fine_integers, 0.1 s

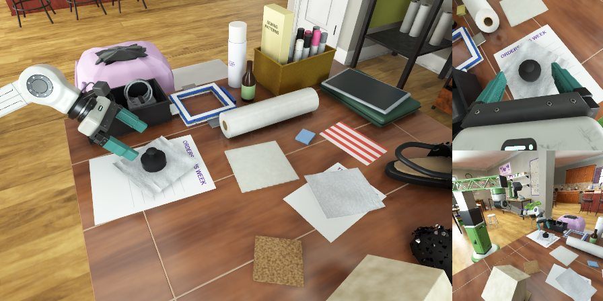R 787 -53 82, 34 -64 -69, -88 -48 1, 94. Camera 410 -507 560, 64 35 -68, 48 -88 0
78723,-5283,8189,22101,-13084,9360,9400

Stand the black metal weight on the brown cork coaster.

79222,-6388,6154,22098,-13093,9358,9400
